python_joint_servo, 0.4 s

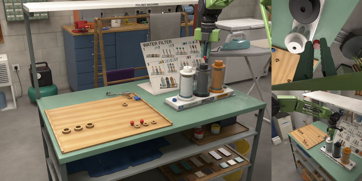R joints 9 33 82 0 64 33, 899 -133 241, 0 0 -100, -67 -74 0, 15. Torso joints 546. Base. Camera -224 540 592, 89 -26 -38, -28 -96 0
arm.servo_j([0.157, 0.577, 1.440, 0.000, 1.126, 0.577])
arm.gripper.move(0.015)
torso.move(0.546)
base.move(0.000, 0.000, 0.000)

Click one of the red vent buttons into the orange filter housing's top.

arm.servo_j([0.242, 0.689, 1.239, -0.008, 1.217, 0.236])
arm.gripper.move(0.000)
base.move(0.000, 0.000, 0.001)
